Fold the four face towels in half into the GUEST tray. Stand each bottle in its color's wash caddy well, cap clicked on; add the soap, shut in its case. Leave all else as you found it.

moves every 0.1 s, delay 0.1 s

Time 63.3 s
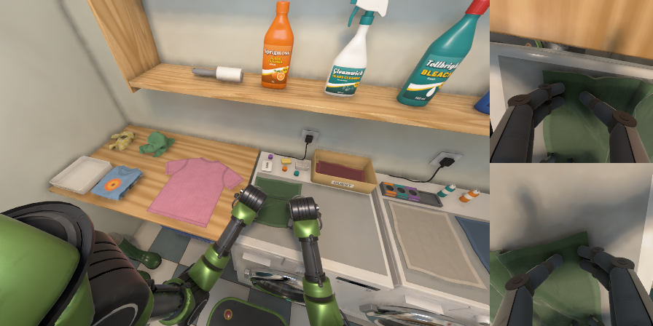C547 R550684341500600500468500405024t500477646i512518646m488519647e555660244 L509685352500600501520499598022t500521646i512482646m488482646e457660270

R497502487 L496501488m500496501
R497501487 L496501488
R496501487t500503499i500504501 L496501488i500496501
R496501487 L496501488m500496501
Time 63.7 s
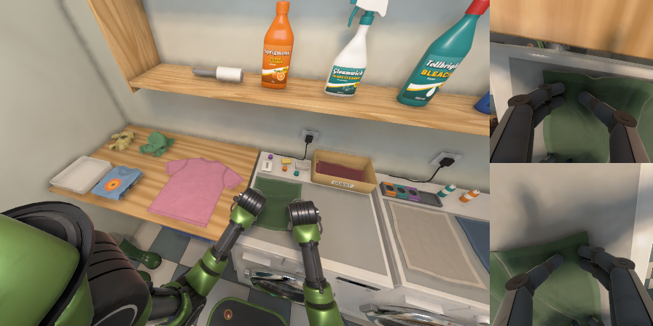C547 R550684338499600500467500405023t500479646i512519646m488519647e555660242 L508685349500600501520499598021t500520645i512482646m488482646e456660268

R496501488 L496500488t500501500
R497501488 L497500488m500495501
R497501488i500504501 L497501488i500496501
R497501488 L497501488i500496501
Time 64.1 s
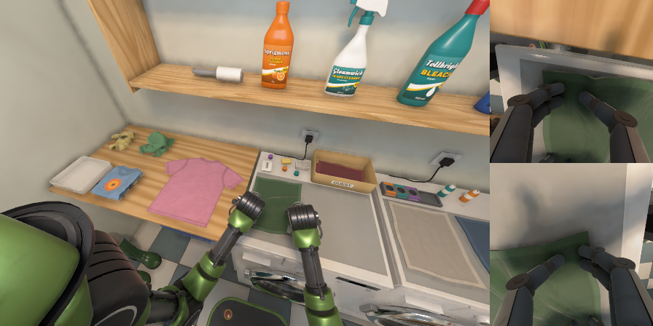C547 R548684335499600500468500405022t500481645i512519646m488519647e555660239 L507684346500600501520499598023t500521645i512481646m488481646e454660265

R497501488t500501500 L497501489t500499500
R498501490t500499500 L497501490
R498501492 L497501492
R498501494 L498501493
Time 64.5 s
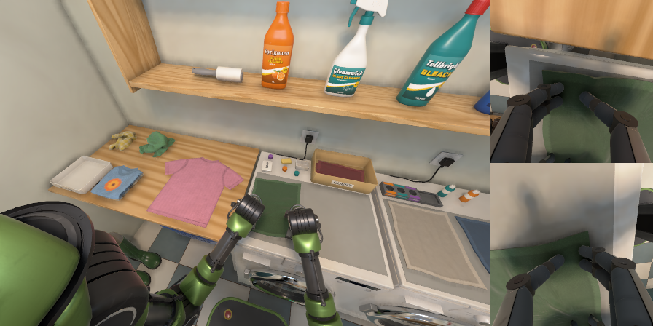C547 R548684331499600500467500405022t500480645i512520647m488519647e556661235 L506685342500600501520499598024t500521645i512480646m488480646e452661263

Lt500498500
hold
Rm500503500
Lm500497501
hold
Ri500504501m500504500 L499500498i500496501
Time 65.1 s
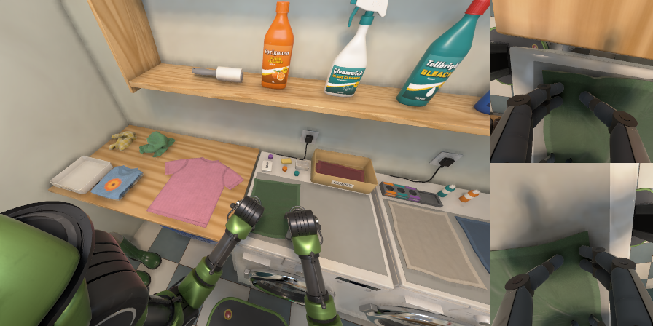C547 R547684330499600500468500405023t500479645i512520647m488520646e556661235 L506685342500600501520499598024t500521646i512480646m488480646e451661262

R500499498t500500501m500503501 L499499499
R500497499t500498501i500505501m500504501 L500497499t500500499i500495501m500496501
R500494500 L500494501500499500500m500496501
R501492502t500496500i500506501m500504501 L501491502t500502500i500494501m500495501
R501490505501499500500t500498500i500502500m500501500 L501490505t500503500i500498500m500498500
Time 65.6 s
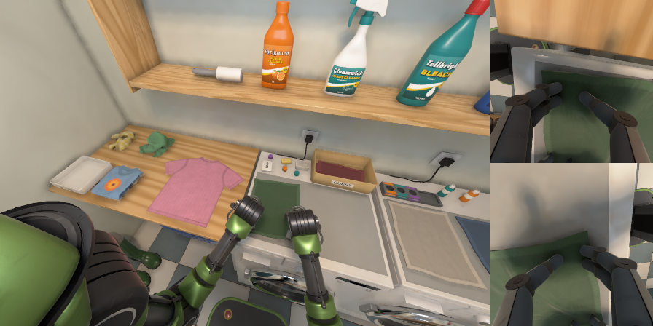C546 R547684330499600500468499405027t500478646i512523647m488523647e556660235 L506684342500600500520500598026t500521645i512477647m488478647e452661263

R502490508t500497499 L502490507t500504500
R502493511500498500500i500499499 L502493509500499500500i500501499m500500499
R504496514t500497499i500501499m500502499 L503495512500498500500t500504500i500499499m500498499
R505498519500498499500t500497500 L504498516500498500500
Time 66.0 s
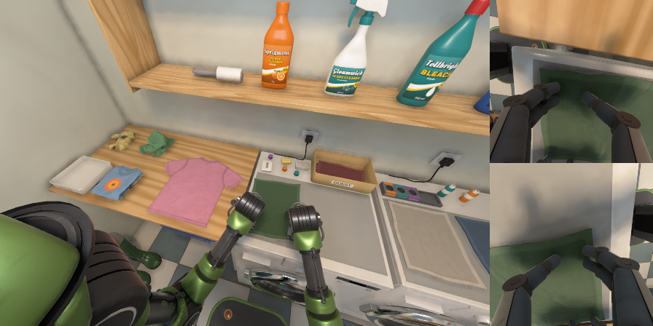C546 R548681334499600500469500405032t500475645i512524647m488524647e555660240 L507681345500600500519500598032t500525645i512475647m488476647e454660266

R506498524500498500500t500496501i500504500m500504500 L505499520500498500500t500504501i500497500m500497500
R507498528500497500500t500497500i500503500 L506499524500498500500t500503500
R508499530t500496500i500504500m500504500 L506499526500497500500t500504500i500496500m500496500
R509499531501498500500 L507498527i500497500m500497500
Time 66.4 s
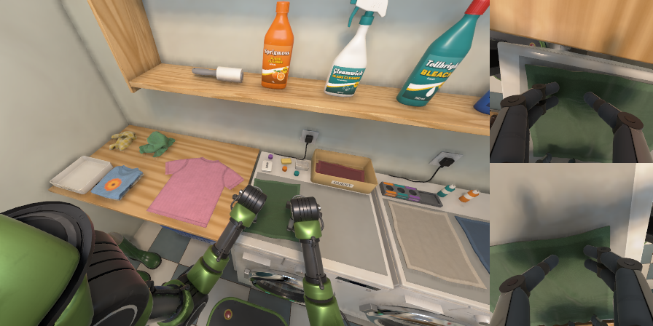C546 R550680341500600499471499404038t500472646i512527647m488527647e555659246 L508680351500600500517500599038t500528646i512473647m488473647e458660271

R508499530501497500500t500497500i500504500m500504500 L507498526501497500500t500504500i500496500m500496500
R507499528t500498500 L506499523501497500500
R506499524500497500500t500497500i500503500m500503500 L505499520t500503500i500497500m500497500
R505499519 L504499516500498500500
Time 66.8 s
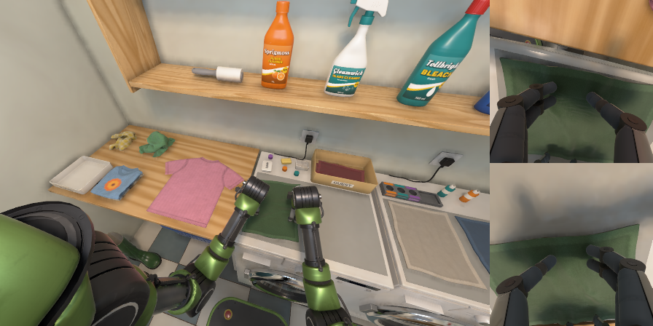C547 R553680351500600500474500403045t500468645i512531647m488531647e554658255 L511680360500600500513500599045t500532645i512469647m488470647e462658277

R504499514501498500500 L503500512500498500500i500498500m500498500
R503502509i500501500 L503502508
R501504506 L502504506
R501507504 L501506504
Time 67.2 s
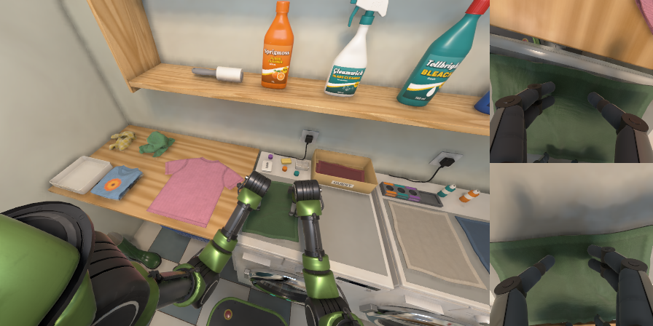C547 R554680357499600500476500403049t500466645i512532647m488533647e555656260 L512680365500600500511500599049t500534645i512467647m488468647e464657281

R501508502 L500508503
R501509501 L500509501
R500508501 L500508501
R499506500 L500506500
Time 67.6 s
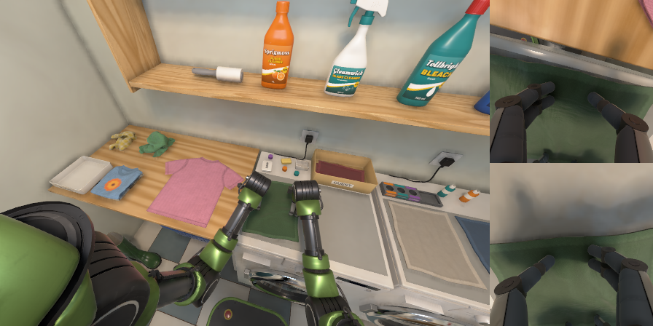C547 R555683359499600500477500403049t500466645i512533647m488533647e555656260 L512683366500600500511500599049t500534645i512467647m488467647e465657282

R499504499 L500504499
hold
L500502499
Rt500502500i500499500m500499500 Lt500498500i500502500m500502500
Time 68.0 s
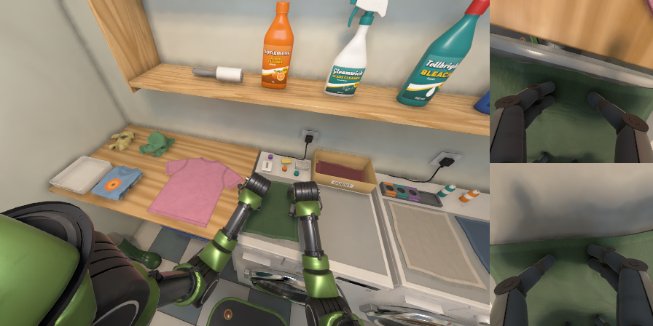C546 R555685359499600500477500403049t500466645i512532646m488532646e555656260 L512685367500600500511500599049t500534645i512467646m488467646e464657282

Rt500505499i500496500m500496500 Lt500495499i500504499m500504499
Rt500512498i500491499m500491499 Lt500488498i500509499m500509499
Rt500518495i500486497m500486497 Lt500483495i500514497m500514497
R500501500t500516496i500486497m500486497 Lt500484496i500514498m500514498
Rt500512497i500488498m500488498 Lt500488497i500512498m500512498
